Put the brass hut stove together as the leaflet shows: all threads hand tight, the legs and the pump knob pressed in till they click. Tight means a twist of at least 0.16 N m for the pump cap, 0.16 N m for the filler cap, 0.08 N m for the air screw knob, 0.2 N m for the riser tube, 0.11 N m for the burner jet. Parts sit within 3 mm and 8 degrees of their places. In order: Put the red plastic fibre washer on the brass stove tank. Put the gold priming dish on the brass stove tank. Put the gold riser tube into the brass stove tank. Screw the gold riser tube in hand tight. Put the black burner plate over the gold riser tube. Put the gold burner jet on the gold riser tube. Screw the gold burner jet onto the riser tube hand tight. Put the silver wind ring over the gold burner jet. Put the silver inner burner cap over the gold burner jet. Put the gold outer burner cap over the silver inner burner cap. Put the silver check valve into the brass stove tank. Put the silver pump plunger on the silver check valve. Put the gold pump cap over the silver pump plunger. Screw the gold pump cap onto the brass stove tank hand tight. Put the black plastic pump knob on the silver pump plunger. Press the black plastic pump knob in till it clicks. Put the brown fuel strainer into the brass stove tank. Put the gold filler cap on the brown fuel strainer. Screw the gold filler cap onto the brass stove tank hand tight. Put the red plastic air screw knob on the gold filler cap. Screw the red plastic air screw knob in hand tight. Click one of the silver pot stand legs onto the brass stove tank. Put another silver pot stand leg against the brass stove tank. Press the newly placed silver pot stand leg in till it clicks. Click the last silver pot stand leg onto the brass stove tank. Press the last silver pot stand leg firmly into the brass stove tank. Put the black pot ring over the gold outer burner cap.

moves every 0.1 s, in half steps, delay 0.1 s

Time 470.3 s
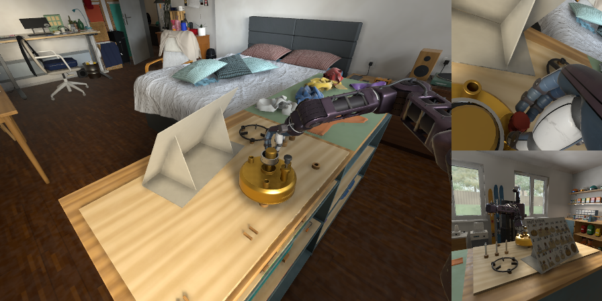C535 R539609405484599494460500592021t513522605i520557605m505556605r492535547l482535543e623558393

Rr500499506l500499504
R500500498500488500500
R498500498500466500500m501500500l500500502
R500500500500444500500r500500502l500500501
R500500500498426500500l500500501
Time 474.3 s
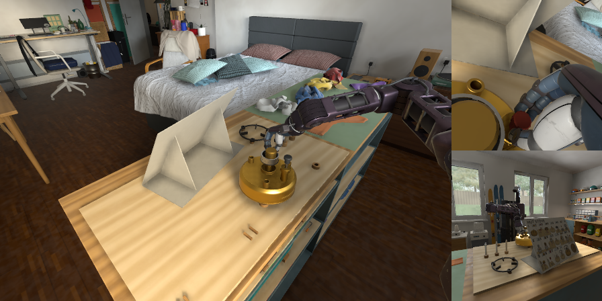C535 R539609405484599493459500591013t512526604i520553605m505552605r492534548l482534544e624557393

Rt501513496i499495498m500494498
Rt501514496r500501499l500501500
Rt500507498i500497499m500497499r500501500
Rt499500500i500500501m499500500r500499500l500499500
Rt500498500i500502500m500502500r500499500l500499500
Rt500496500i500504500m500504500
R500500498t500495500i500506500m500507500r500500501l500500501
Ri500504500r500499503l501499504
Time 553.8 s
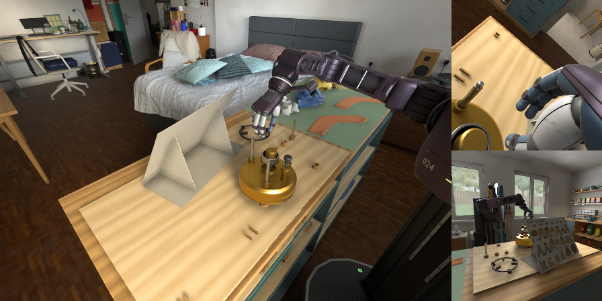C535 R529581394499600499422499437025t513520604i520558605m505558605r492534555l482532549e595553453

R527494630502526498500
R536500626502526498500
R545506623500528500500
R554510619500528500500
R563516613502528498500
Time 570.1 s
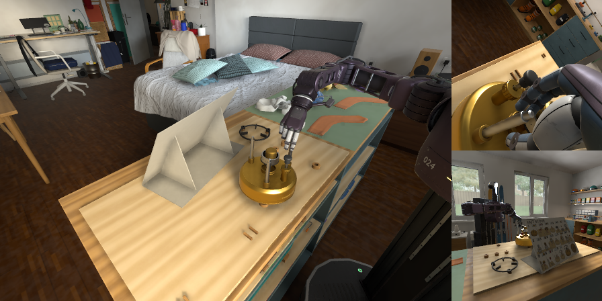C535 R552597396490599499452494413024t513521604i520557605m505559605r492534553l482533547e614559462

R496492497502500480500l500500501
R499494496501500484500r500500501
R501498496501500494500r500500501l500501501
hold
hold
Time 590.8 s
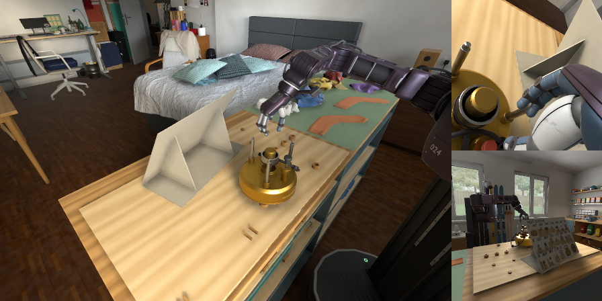C535 R538587403508600502404509473031t513517605i520561605m505561605r492534555l482532550e601546459

B486487500
hold
hold
hold
hold
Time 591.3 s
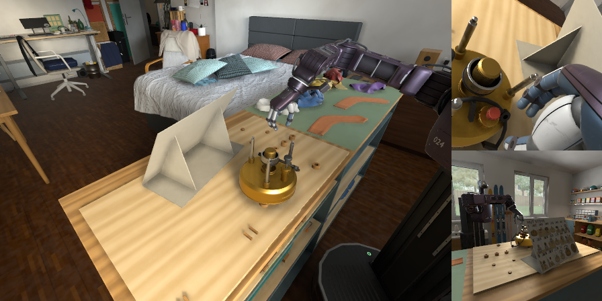C535 R545587409509600503404509473031t513517605i520561605m505561605r492534555l482532550e607545465

hold
hold
hold
hold
R505488498504484500500t500493500i500507500m500508500
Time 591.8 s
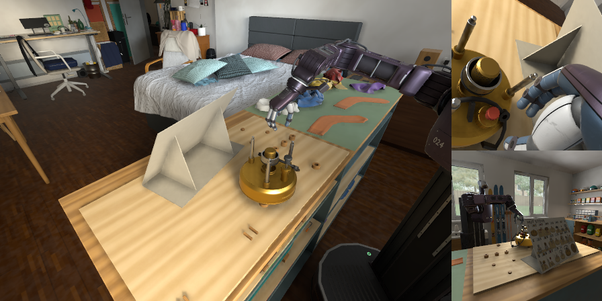C535 R545587409509600502404509473031t513517605i520561605m505561605r492534555l482532550e608546466

R512478497510464498500
R517478495517442499500i500506500
R521484493522422501500
R525492493525412502500
R529498496525408507500t500499500e500500500
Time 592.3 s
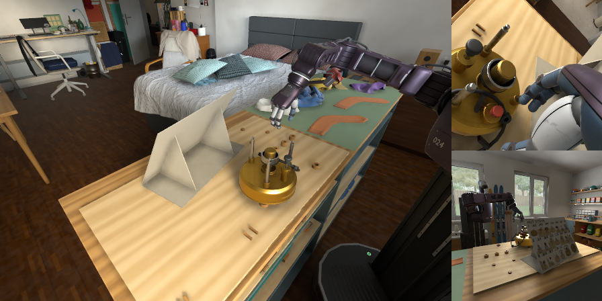C535 R547583409505598517422514439045t513511605i520568605m505569605r492534555l482532550e608545465

R529502496523406512500e504502505
R530504498522404516500e511498510
R530512498520406520500e515500513
R530516500514406522500e520510520
R529522502510406524500e521524523
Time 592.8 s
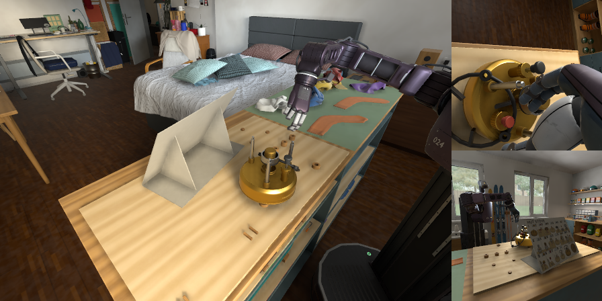C535 R554584409472592528492527404046t513510605i520569605m505569605r492534555l482532550e609545467

R528528505507406525500e525530526
R528538505503404527500e527536527
R526546504499404527500e526540524
R524562505492404526500e525546522
R522578506488408523500e521548517
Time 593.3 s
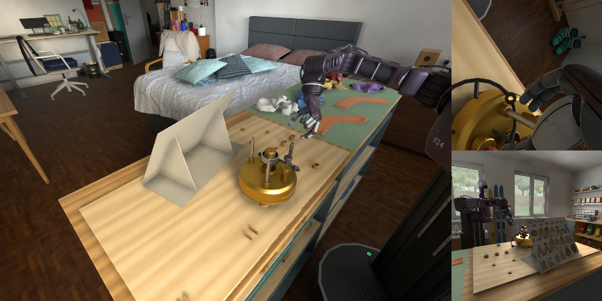C535 R559591409441581497556537426046t513510605i520569605m505569605r492534555l482532550e616553474

R516600506488422518500
R512612503489438516500
R507596501493462510500
R504570500497482503500
R504538498
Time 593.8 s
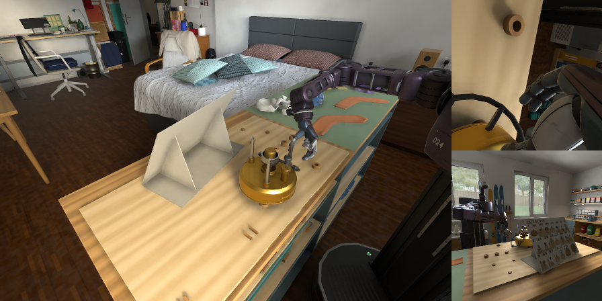C535 R564617410449567447586545474046t513510605i520569605m505569605r492534555l482532550e618566475

hold
hold
hold
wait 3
R500500500
hold
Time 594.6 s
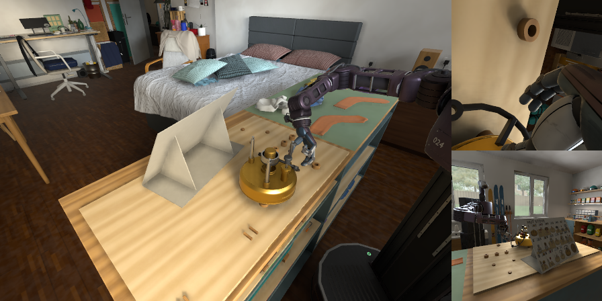C535 R565622410450567445586545477046t513510605i520569605m505569605r492534555l482532550e618568475

hold
hold
R498506490
R496512482
R494516481
R494518481
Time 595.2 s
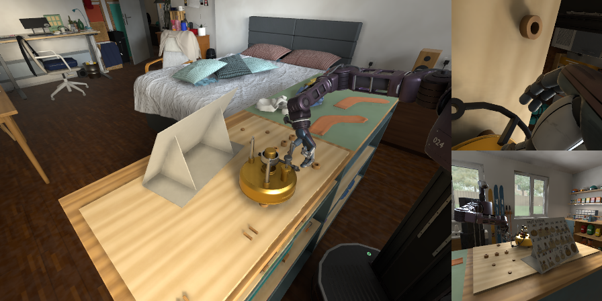C535 R564624408450567445586545476046t513510605i520569605m505569605r492534555l482532550e617569474

R492516482
R492514486
R496510491
hold
hold
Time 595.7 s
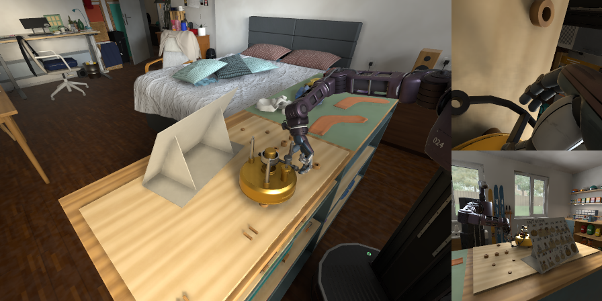C535 R562628405450567445586545477045t513511605i520569605m505569605r492534555l482532550e614571471

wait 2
R500498496
Rt499499499
R500498496
Rt498498500
Rt498498500
hold
Rt498504500i500495500m500495500
Rt499505500
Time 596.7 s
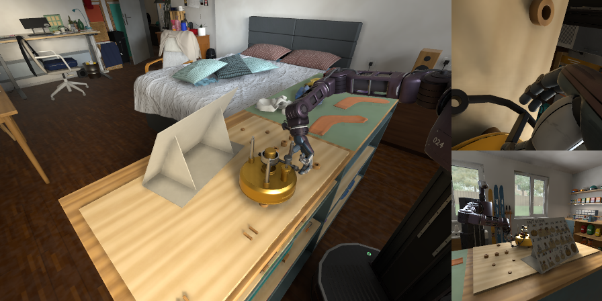C535 R562628404450567445586545476045t514511604i520568605m505569605r492534555l482532550e614571471

Ri500495500m500495500
Rt500501500i500499500m500499500
Rt500506499i500498499m500498499r500500499l500500499
Rt500512498i499496499m500496498r500500497l501500498
Rt500515497i499495499m500495498
R504496498502500499500t500514498m500496499l501501498
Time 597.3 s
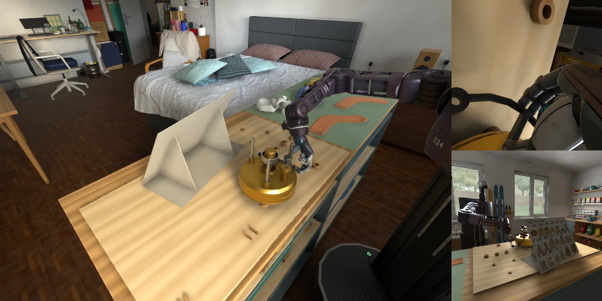C535 R561628404450567445586545476036t513514604i520563605m505562604r492534553l482532549e613571471

R506492499504500498500t501515497i500493499m500494499r500500498l501500498
R506490499505500498500t501515498r500500498
R504490500505502498500t500510499i500495500m500496500r500500498l500500498
Rr500500498l500500498
Rr500500498
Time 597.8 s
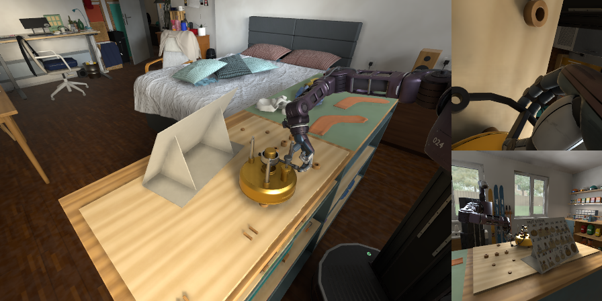C535 R562626405451570448587544477035t514515605i520563605m505562605r492534551l483533546e613570471

R502498499m500496499r500501498l500500498
hold
hold
R504492500502500504500r500501499l500501499
R505488502501498506500
R503490503
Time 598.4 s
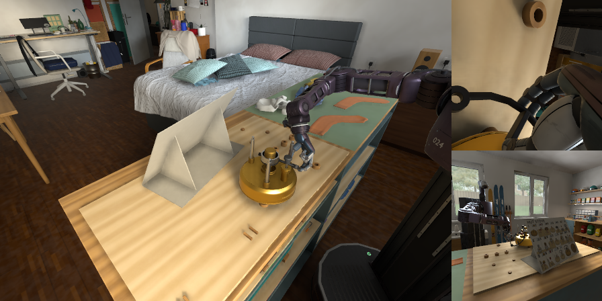C535 R562625405450569448586546478035t514515605i520563606m505562605r492535548l482533543e613570471

R503496501501500502500
R502498499
Rt499512498i499494499m500495499r499501499l500501500
Rm500494499
R501500497t499513497i499493498m500492498
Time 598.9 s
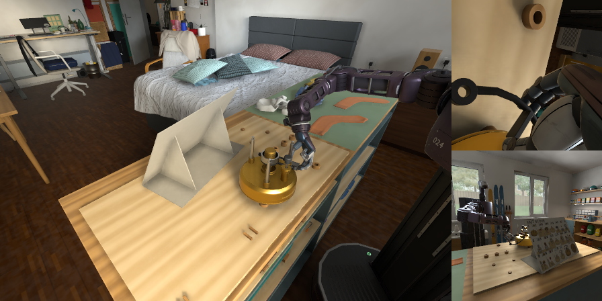C535 R562625406449569448586547478033t514516605i520561605m505563605r491536547l482534543e614569472

R498504496498500501500t499512498i500494499
R498508495497498499500t499510498i500495499m500494498
R498512495497498497500t500507499m500496499
R498512495497498497500t500504499i500499500m500500501
Rt501503500i500501501r500499501l501500501
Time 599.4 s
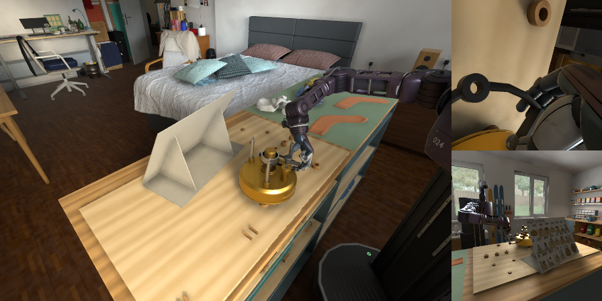C535 R561627405450568446586546478023t512521604i520557604m505556604r491536547l482535543e613571471

R501502497t500496501i500505501m500505501r501497508l501498507
Rt500495501
Rr500499506
Rt500498500r500500502
Rt500494500i500506500m500507500
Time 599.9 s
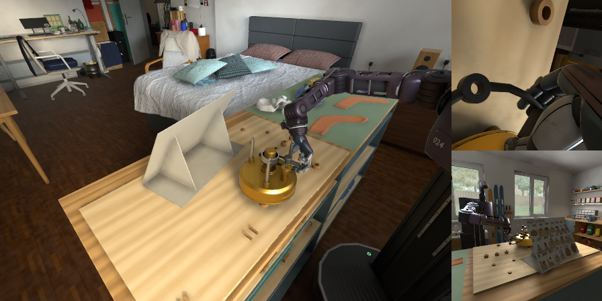C535 R561627405451568446586545478032t512517605i520561605m505561605r492534555l482533550e613571471

Rt500493500i500507500m500507500
R504500498m500506500
Rt500494500
Rt500495500
Rt500495500
Rt500495500
Rt499495500
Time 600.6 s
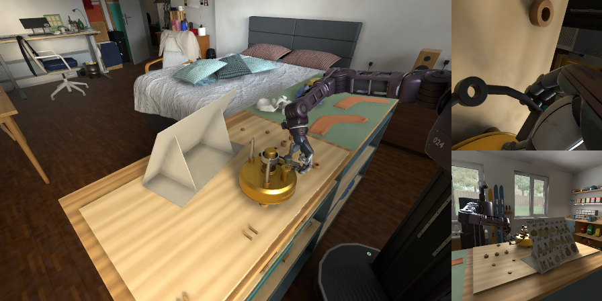C535 R562627405451568446586545478044t513511604i520568605m505569605r492534555l482533550e613571471

R500500496t499494500
hold
hold
R501500497
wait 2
R498498496501500497500t498495500
R501494497508502494500
R501490497518504490500
R504488498520504487500
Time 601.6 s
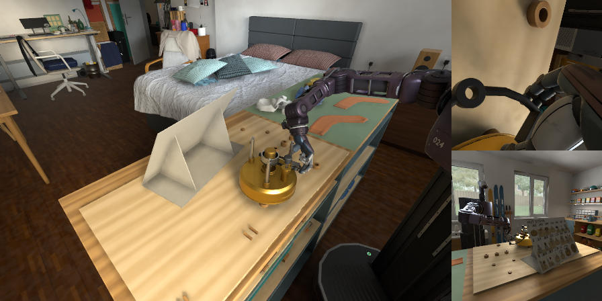C535 R562627405451569446587544478046t513510605i520568605m505569605r492534555l482533550e613571471

R502488499521504484500
R502488499521504484500t498498499e473478479
R504488498520504485500e477470482
R504492498511502491500t499500499
R502496499t501503500
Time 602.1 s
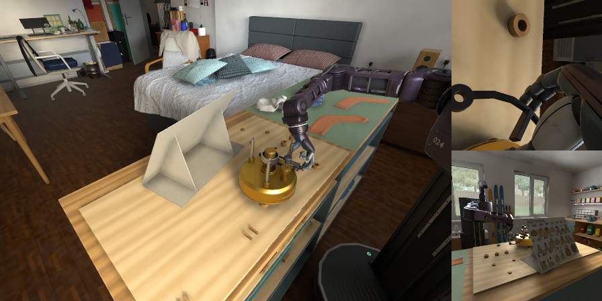C535 R563625405459583462591537482049t512506604i520568605m505569605r492534555l482533550e606566466

R503498501502500499500
Rt501503501
hold
hold
R501500497
hold
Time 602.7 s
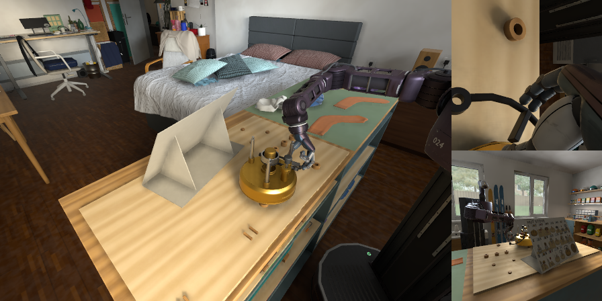C535 R563624406462585465592534483046t512510605i520568605m505569605r492534555l482533550e606565465

R501502497
hold
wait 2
R504496498499500498500
R504496500498500496500e501490502
R503496501
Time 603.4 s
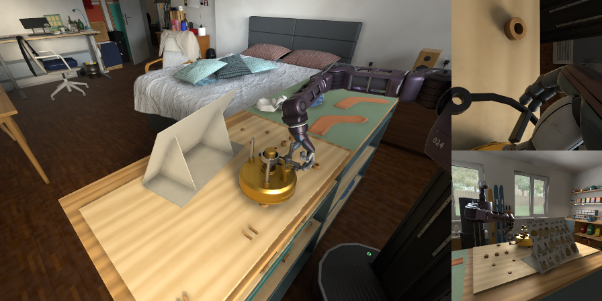C535 R563625406462585465592534483046t512510605i520568605m505569605r492534555l482533550e605565465

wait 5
R502498499
hold
hold
hold
Rt501505500i500495500m500495500
hold
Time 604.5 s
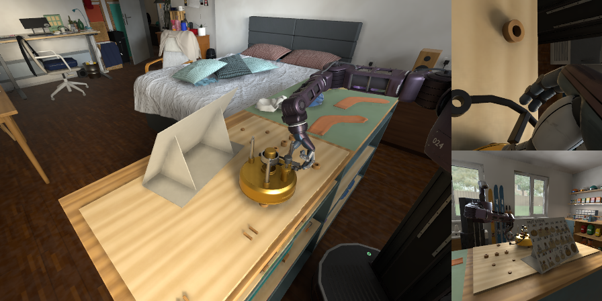C535 R563624406463586464593533482046t512510605i520568605m505568605r492534555l482533550e605564465

Ri500495500m500495500
Rt500504500i500497500m500496500
Rt500505500m500499500
Rt501511498i500496499m500496499r500500498l500500498
Rt501515497i499493499m500494498
Rr500500497
R502496499503498501500t501516497i499491499m500492498l501500498
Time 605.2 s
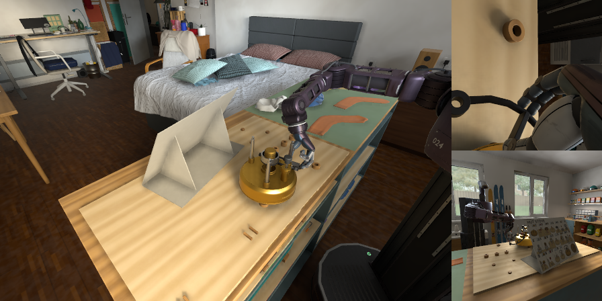C535 R563624406463586464593533482035t513515605i520563605m505563605r492534554l482533549e605564465

R499490498503496503500r500500498
R499490498504496505500t501515497r500500498l501500498e497488497
Rr500500498l500500498e500490500
R501496497t499514497i500492498m500494499r500500498
Rt499513498i500493499r500500498l500500498
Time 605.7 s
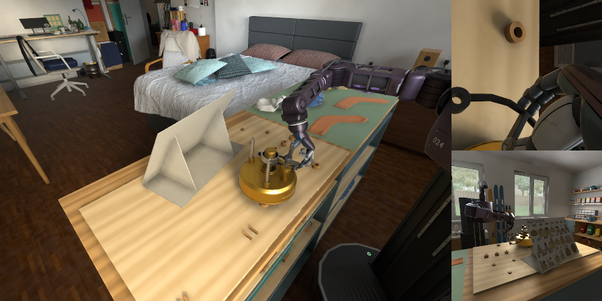C535 R563623406462586465593535485034t514515605i520562606m505562605r492533551l483533546e605562465

Rt498512498m500495499r500501498l500501498
R502498499497500503500
R502498499495496509500t498511498i499494499
R502500499493496514500t499509498i499495499m500496499r499501499l500501499
R502504499489496516500t499508498
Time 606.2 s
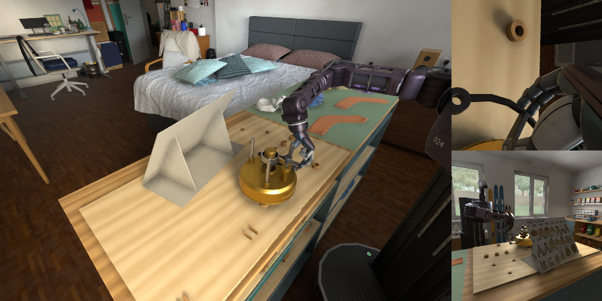C535 R563623406461584463592537486035t513515605i520562606m506562605r492534548l482534543e606562465

R504508498487498515500m500497499r499501500l500501500
R503508501487498515500t499511498i500494499m500495499r500501500
R502506499490500511500t499515497i500492498m500494498
Rt499516497m500493498
R501498497499500503500r500501499
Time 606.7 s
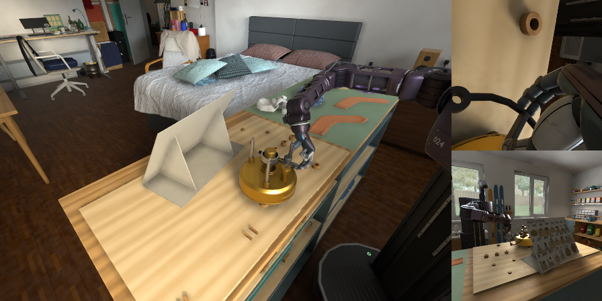C535 R562625406452575454587546483035t513515604i520562605m506562605r491536548l482535543e611565470

R502496499i499492499
hold
R503496501499498503500t500518496i498491498m499492498
R503494501497498503500t499517496
R504494500495498504500i499491498m500493498
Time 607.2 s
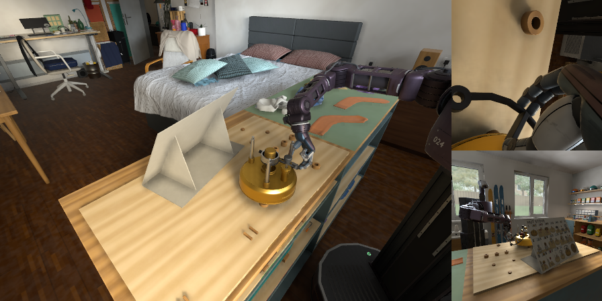C535 R562625406451574453587547483034t513515604i520563605m506562605r492536547l482535543e611565470

Rm500493498
hold
hold
R503492501
R503486503499498503500
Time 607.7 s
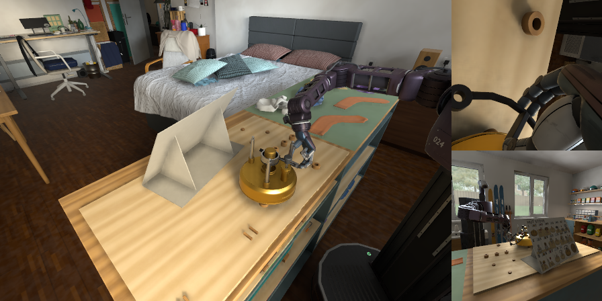C535 R563624407450572451586548483034t513516604i520563605m505562605r492536547l482535543e612565471

R504482500
R507482497
R510484493503504503500
R511486491508510503500
R512486488511516504500
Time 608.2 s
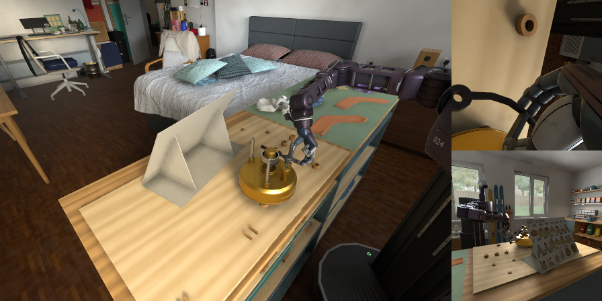C535 R564620407449571452585549483034t513516604i520563605m505562605r492536547l482535543e614564472

R514486487513518505500
R516486486513516505500e495478498
R516486486512514503500
R512484488512514503500
R511484491512512501500
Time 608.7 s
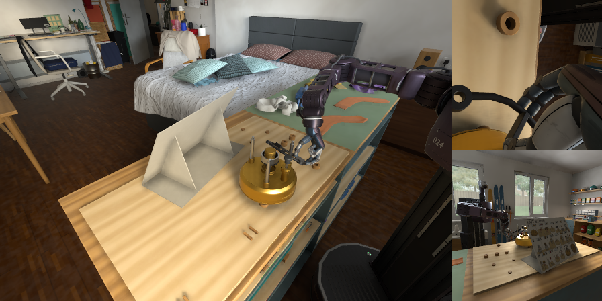C535 R567617404441574468581554476034t513516604i520562605m505562605r492536547l482535543e613559472

R509482492511512500500
R506484493509510500500
R504488494
hold
hold
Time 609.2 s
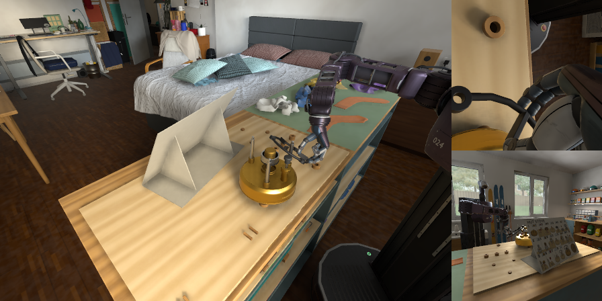C535 R568614403438576479578556473034t513516604i520562605m505562605r492536547l482535543e611556470

hold
R503480497503504497500
R502462495503506492500
R503450492501508488500
R502446490500508485500e489466485
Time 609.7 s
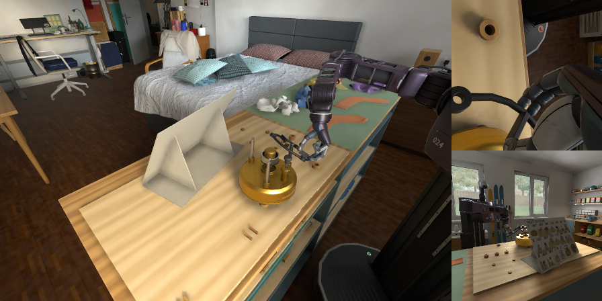C535 R568611403440577481579555473034t513516604i520562605m505562605r492536547l482535543e610555469

R500444489499512483500e492454486
R499444487495514483500e494458487
R496444486492518482500e494470487
R494446485492522482500e492478486
R490450482493528479500e488482483
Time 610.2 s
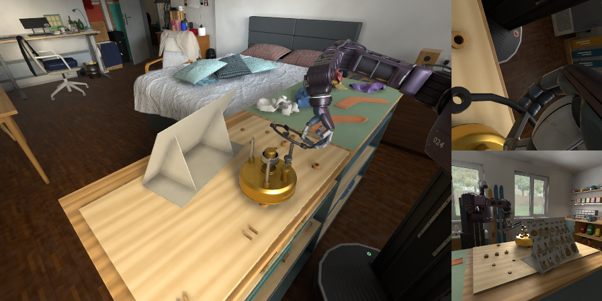C535 R568596401452586485583540461034t513516604i520562605m505562605r492536547l482535543e608545466

R487454480491534480500e488484483
R481464478493540484500e488486483
R477474477494544487500e488488483
R477482477494544487500e493490488
R477484477495544489500e493490488
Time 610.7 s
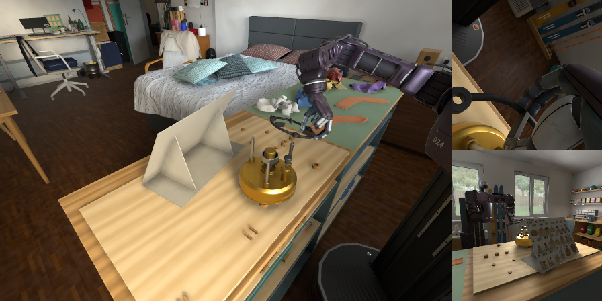C535 R564586396463592491573523436034t513516604i520562605m505562605r492536547l482535543e605541461

R477484477493546490500e496488491
R475484478492546491500
R476484480492546491500
R474486481492546492500
R470490482495548493500
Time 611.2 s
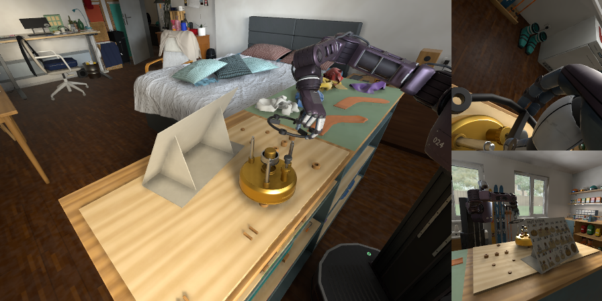C535 R558582391472596499542511410034t512516604i520562605m505562605r492536547l482535543e603539459

R467492484497548493500
R465494485499548492500e494478481
R463496486499548492500e493478479
R464496487497548493500e492478477
R465496489497550493500
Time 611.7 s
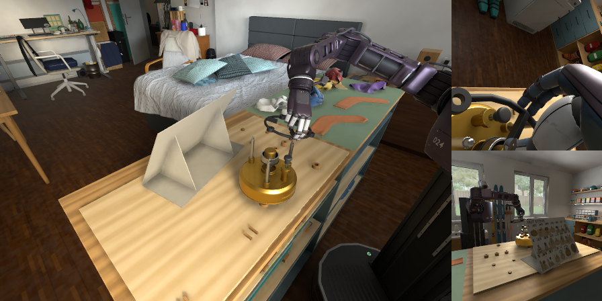C535 R548581387482598506496506400034t512516604i520562605m505562605r492536547l482535543e601535454

R465496489497548493500
R464496492497548493500
R464500494499550494500
R465502496500550496500e494472467
R467502499500550496500t502517497m500492498e495470463
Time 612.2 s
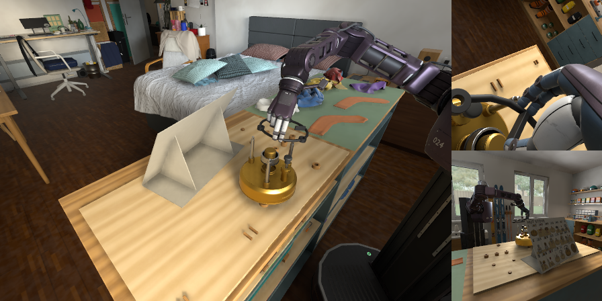C535 R538581386493599509452504412034t512516604i520562605m505562605r492536547l482535543e599530448

R467502499500550496500e494474461
R465502500500550496500e489484461
R465502500500548496500e485498465
R465506500502548495500t500514497i499492499m500493498e483506466
R467510499502548495500t500513497i499493499m500494498e480512465
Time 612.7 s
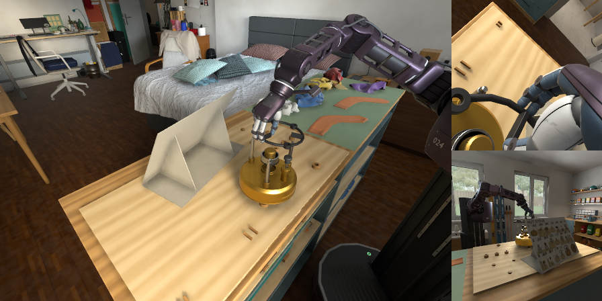C535 R528582386502600509419507442034t513515605i520562605m505562605r492536547l482535543e596525438

R472516497501540497500t500512497e480516469
R479520496502530499500t501512498i499494499m500495499
R490514498502516499500t501514497i499493499m500494498
Rt501517497i499491499m500493498
Rt501518496m500492498
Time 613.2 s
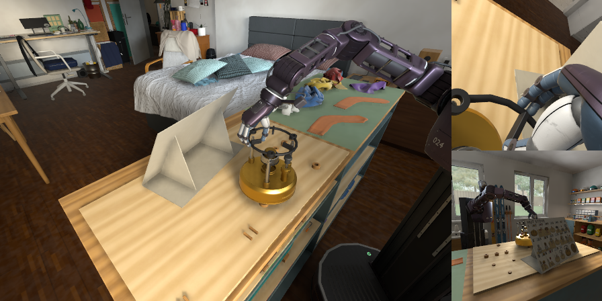C535 R521587386508599509405510471035t513515605i520562605m506562605r492536547l482535543e592528431

R504496498500500500500
Rt501516497i499492498m500493498
R502500499498502496500t500514497i499493498m500494498
R502504499498502495500t500513498i499494499m500495499
R502506499497502493500
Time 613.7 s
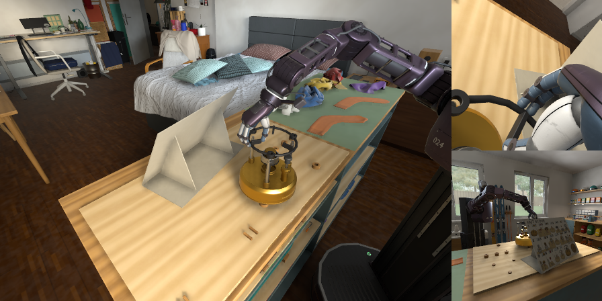C535 R521587386509599508405511471034t513515605i520562605m506562605r492536547l482535543e592529431

R502506499495500493500t501515497i499493499m499494499
R502506499
R504508498499500498500t501514497
R503510497t501513498
R503510497t501512498
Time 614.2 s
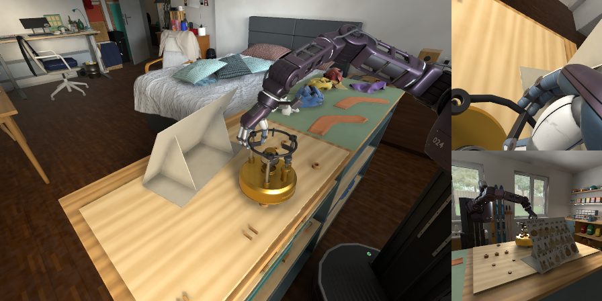C535 R521589387513599505405514471034t513515605i519562605m505562605r492536547l482535543e591531431

R503510497i500493499m500494498
R504510498t500512498i500494499
Rm500495499
Ri499494499
hold
